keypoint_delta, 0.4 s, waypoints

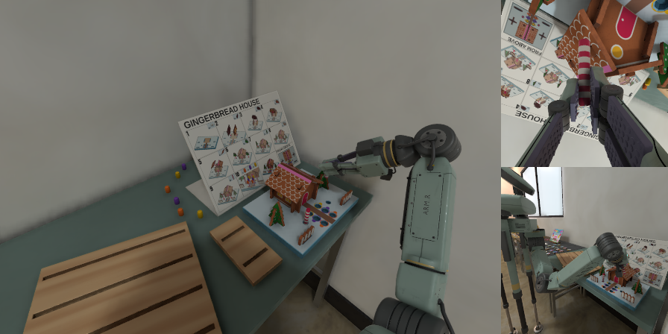R 221 372 535, -66 56 50, -37 33 -87, 11. Base. Camera 540, 0 57 82, 100 0 0

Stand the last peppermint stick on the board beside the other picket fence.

R539575510489504484484485492 B500500500
